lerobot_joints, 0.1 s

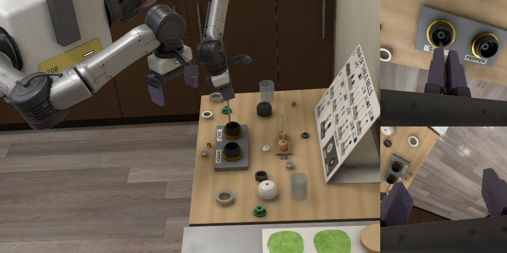R joints 94 8 -72 82 -88 108 -105, 524 34 1364, 0 0 -100, 0 -100 0, 94. L joints -15 98 -39 135 32 -54 -60, 238 457 1024, 17 20 -97, 76 -65 0, 5. Torso joints 539. Base. Camera 1549 -704 2127, -66 49 -57, 66 75 -11
{"right_j1.pos": 94.1, "right_j2.pos": 7.8, "right_j3.pos": -72.4, "right_j4.pos": 81.8, "right_j5.pos": -88.4, "right_j6.pos": 108.5, "right_j7.pos": -105.2, "right_grip.pos": 100, "left_j1.pos": -15.5, "left_j2.pos": 98.2, "left_j3.pos": -39.3, "left_j4.pos": 135.3, "left_j5.pos": 32.4, "left_j6.pos": -54.5, "left_j7.pos": -60.0, "left_grip.pos": 6, "t1.pos": 538.8, "forward.pos": 0.0, "left.pos": 0.0, "turn_left.pos": 0.0}

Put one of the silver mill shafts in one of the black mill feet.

{"right_j1.pos": 94.1, "right_j2.pos": 7.8, "right_j3.pos": -72.5, "right_j4.pos": 81.8, "right_j5.pos": -88.5, "right_j6.pos": 108.5, "right_j7.pos": -105.2, "right_grip.pos": 100, "left_j1.pos": -15.5, "left_j2.pos": 98.0, "left_j3.pos": -39.0, "left_j4.pos": 135.3, "left_j5.pos": 32.8, "left_j6.pos": -54.8, "left_j7.pos": -60.2, "left_grip.pos": 1, "t1.pos": 538.8, "forward.pos": 0.0, "left.pos": 0.0, "turn_left.pos": 0.0}
